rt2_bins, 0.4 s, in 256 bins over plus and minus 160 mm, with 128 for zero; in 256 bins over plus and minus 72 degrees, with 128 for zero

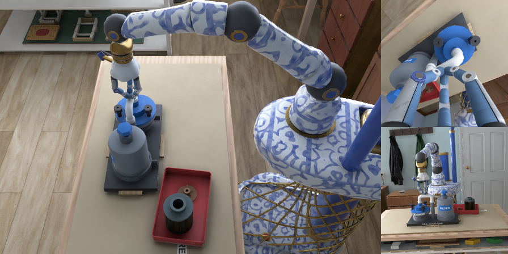R 641 81 1035, 1 0 -100, -75 -66 -1, 0, tips 0 -8 147, 7 3 146, -8 4 147. Base. Camera 268 817 1874, 14 -60 -78, -97 -23 0

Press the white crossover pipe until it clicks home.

0 128 128 122 128 128 128 255 128 132 126 123 125 125 133 126 124 128 128 128
